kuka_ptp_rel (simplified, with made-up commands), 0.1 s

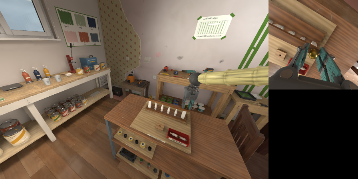R joints 129 30 42 91 -54 -67 39, 813 -186 952, 0 1 -100, 2 -100 -1, 35. Torso joints 532. Camera 137 29 1408, 83 28 -47, 32 -95 0

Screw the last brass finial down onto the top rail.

PTP_REL {A1 -0.85, A2 0.75, A3 1.55, A4 -0.02, A5 -1.15, A6 -1.07, A7 -10.18}
